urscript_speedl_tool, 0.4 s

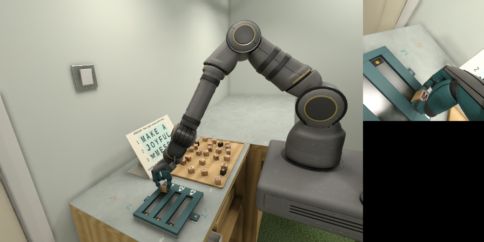R -89 414 542, 10 99 -6, -87 12 47, 10, tips 12 24 104, 12 56 105, 6 38 52. Base. Camera 452, -2 31 95, 100 7 0

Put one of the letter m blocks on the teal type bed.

speedl(in_tool([-0.006, 0.001, 0.005, -0.20, 0.01, 0.00]), a=5)
rq_move(255)
set_thumb([0.000, 0.000, 0.000])
set_index([0.000, 0.000, 0.000])
set_middle([0.000, 0.000, 0.000])
set_base([0.000, 0.000, 0.000])
